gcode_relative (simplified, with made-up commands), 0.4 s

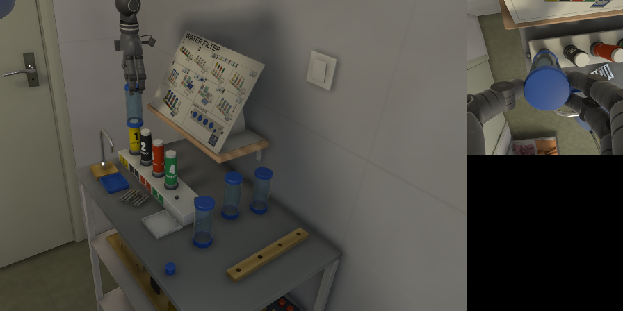R 948 51 311, -1 -2 -100, -64 -77 2, 48, tips 0 -35 177, 15 36 178, -15 35 178. Base. Camera -124 -708 814, 81 28 -51, 37 -92 8

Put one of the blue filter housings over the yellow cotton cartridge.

G91 G1 X0.9 Y0.3 Z-57.2 A0.0 B0.0 C0.0 S33.2
